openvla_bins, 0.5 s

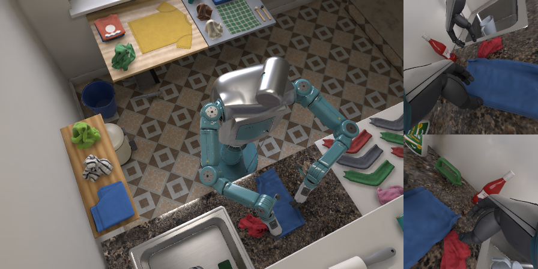R 334 447 1465, 1 33 94, 49 82 -30, 49, tips 15 15 124, 21 79 125, 4 79 125. L 465 316 1538, -7 32 94, 35 -88 33, 48, tips 15 -15 124, 21 -79 125, 4 -79 125. Base. Camera 2539, 3 -40 -92

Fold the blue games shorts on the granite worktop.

147 138 136 134 132 130 130 128 128 128 128 128 128 128 128 128 151 171 110 129 102 84 129 128 128 128 128 128 128 128 128 128 128 128 128
